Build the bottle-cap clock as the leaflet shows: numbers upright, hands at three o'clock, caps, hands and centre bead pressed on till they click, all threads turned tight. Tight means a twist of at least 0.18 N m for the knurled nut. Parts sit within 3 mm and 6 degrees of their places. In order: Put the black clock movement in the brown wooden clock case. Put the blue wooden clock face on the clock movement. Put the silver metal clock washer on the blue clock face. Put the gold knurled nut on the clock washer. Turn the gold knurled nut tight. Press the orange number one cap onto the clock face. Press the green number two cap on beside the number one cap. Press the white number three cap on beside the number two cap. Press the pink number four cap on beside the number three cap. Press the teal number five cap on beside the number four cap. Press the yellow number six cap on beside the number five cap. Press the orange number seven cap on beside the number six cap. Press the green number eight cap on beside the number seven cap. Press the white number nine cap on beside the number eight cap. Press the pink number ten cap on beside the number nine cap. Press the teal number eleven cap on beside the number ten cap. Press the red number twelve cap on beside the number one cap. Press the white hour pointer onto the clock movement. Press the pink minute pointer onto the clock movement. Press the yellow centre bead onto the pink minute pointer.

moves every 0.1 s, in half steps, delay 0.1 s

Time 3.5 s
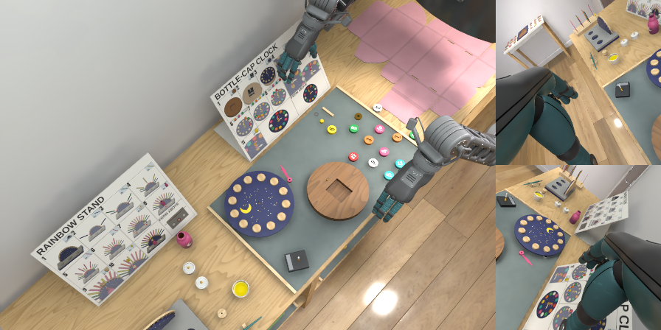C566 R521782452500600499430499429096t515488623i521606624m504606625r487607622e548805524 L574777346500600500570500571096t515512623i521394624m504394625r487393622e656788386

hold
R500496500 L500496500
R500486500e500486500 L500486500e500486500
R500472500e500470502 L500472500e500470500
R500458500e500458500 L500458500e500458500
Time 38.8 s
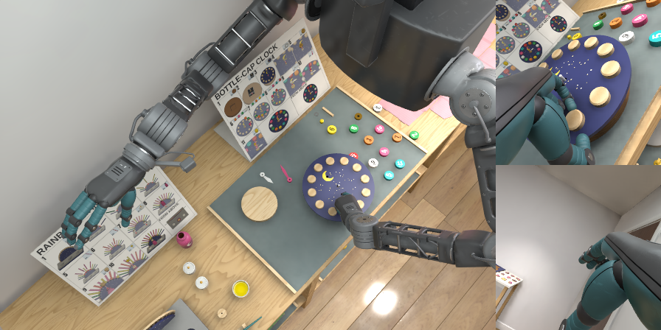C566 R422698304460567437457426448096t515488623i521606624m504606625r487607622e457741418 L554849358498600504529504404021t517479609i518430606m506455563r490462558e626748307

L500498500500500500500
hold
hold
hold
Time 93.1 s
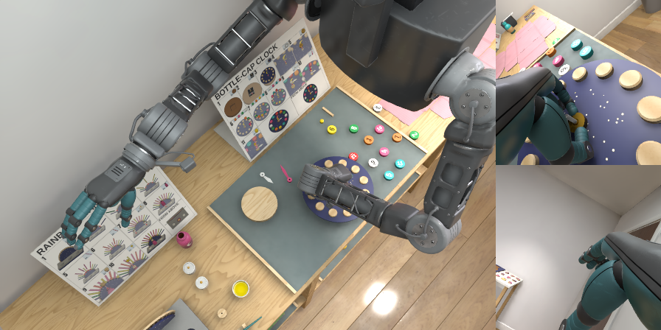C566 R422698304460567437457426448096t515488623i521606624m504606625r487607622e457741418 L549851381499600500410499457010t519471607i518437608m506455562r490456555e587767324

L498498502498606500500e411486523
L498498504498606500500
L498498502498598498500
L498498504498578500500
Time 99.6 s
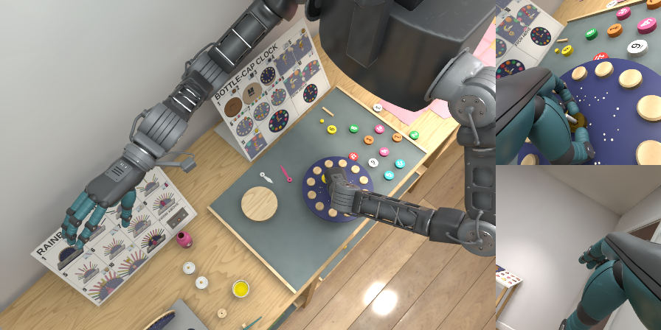C566 R422698304460567437457426448096t515488623i521606624m504606625r487607622e457741418 L548851380499600499501499400011t519472607i519436608m506456563r490458557e618766321

L498498504500606498500
L498498504500606498500
L498498504500606498500
L498498504498608498500
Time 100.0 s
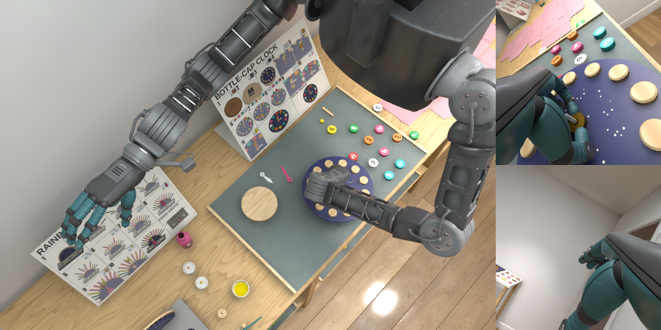C566 R422698304460567437457426448096t515488623i521606624m504606625r487607622e457741418 L548851381499600500426499433011t519472607i519436608m506455563r490457556e592768323

L498498504498608500500e403486522
L500498504498606500500
L500498502498606500500
L500498502498596500500
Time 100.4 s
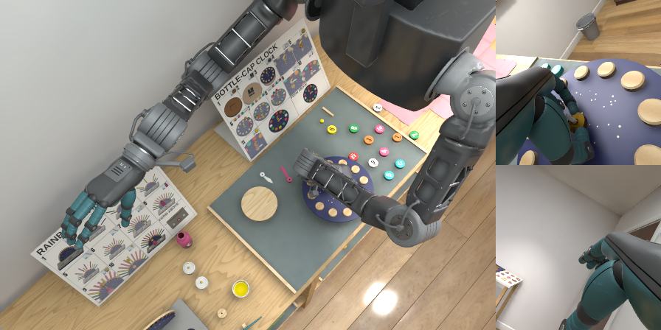C566 R422698304460567437457426448096t515488623i521606624m504606625r487607622e457741418 L549851381499600500400499503011t519472607i519436608m506455563r490457556e575765327

L498498502498576500500
L498498502498552500500
L498498502500526500500
hold
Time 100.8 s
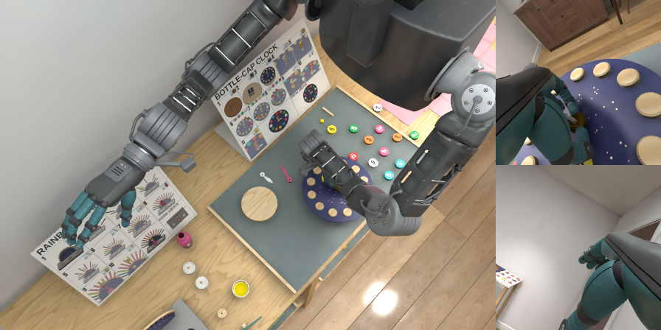C566 R422698304460567437457426448096t515488623i521606624m504606625r487607622e457741418 L549851381499600499412500547011t519472607i519436609m506455563r490457556e569763330

hold
L498498502500496500500t499489495i501512494
L498498500500494500500t499496498i500505498
L500498500500490500500t500501500i500499500
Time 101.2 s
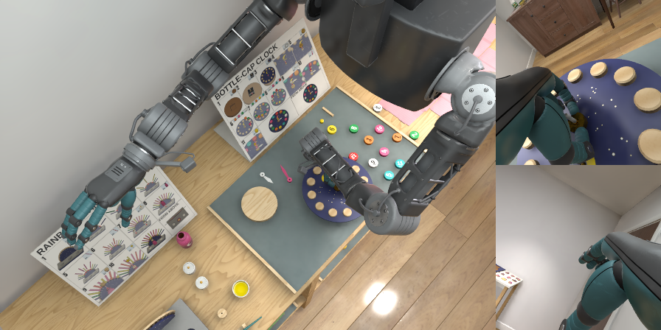C566 R422698304460567437457426448096t515488623i521606624m504606625r487607622e457741418 L549851381500600500413500549011t519472607i519436609m506455563r490457556e568763330

L500500502500484502500t500503500i500497500
L500500502500470502500t500506501i500495499
L500500500500454500500t499505500i499494499m500501505r500501504
L500500500500428500500t499502499i499496499m500501506r500502506
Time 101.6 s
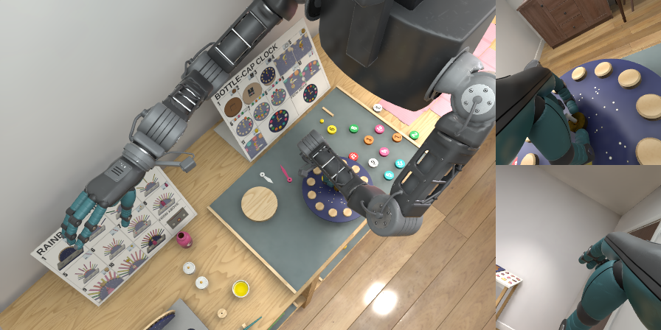C566 R422698304460567437457426448096t515488623i521606624m504606625r487607622e457741418 L549851382499600500406499534017t519476607i519432608m506455563r490457556e572764329

L498500500500408500500t499499499i499499500m500500506r500502507
L500502500500398500500i499501500m500500506r500501505e567510472
L498502500500396500500t499499500m500500505r500500503
L498500500500396502500r500500502
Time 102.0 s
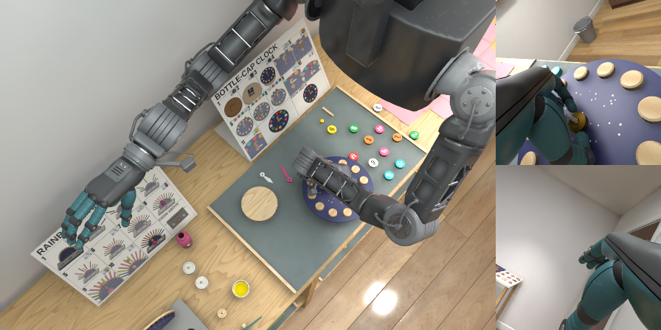C566 R422698304460567437457426448096t515488623i521606624m504606625r487607622e457742418 L548851382500600499405499469018t518476607i517430608m506456571r490460564e585767324

L500500498502396502500m500500502
L500502498502396502500
L500502498500396502500
L498500500500396502500
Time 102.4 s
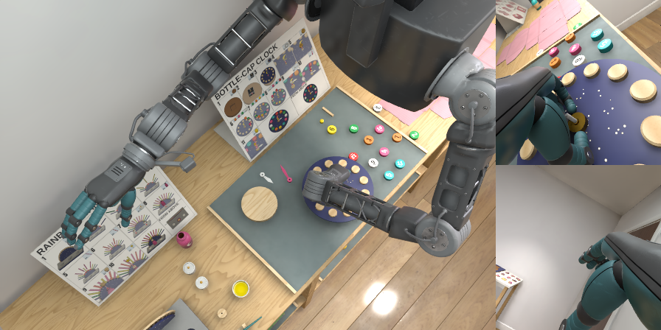C566 R422698304460567437457426448096t515488623i521606624m504606625r487607622e457742418 L548851381500600499453499412018t517476607i517430608m506456574r490460566e605767320

L500500500500394502500
L500500500500394502500
L502500500500396504500
L500500500500396504500
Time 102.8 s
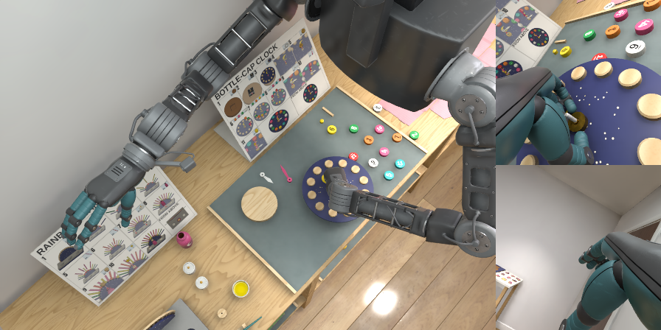C566 R422698304460567437457426448096t515488623i521606624m504606625r487607622e457742418 L548851380501600498518498402018t517476607i517430608m506456574r490460566e621766321

L500500500500396502500
L500500502500402502500
L500498504498410504500
L502500504496412502500e575510628
